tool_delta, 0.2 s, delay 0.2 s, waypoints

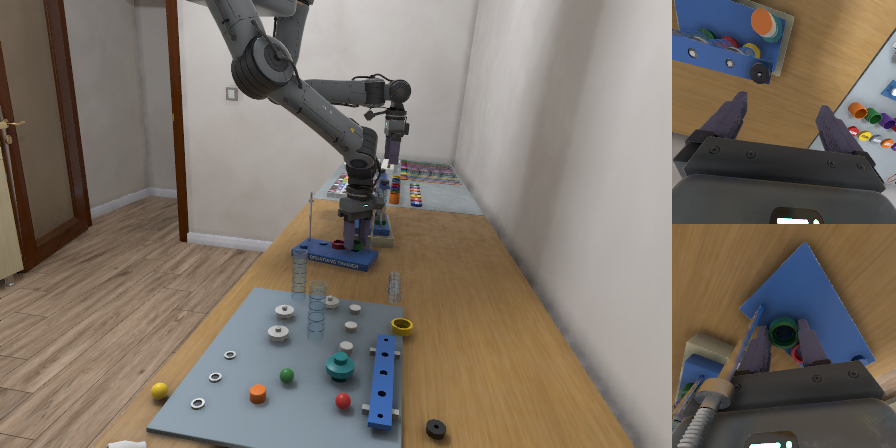R 77 385 1027, 0 100 0, -78 0 -63, 38. L 194 206 1355, 0 100 0, -3 0 100, 94. Base. Camera 428, 2 31 95, 100 -6 0

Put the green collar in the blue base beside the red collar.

R500501509499500500494 L500501500500500500500 B500500500
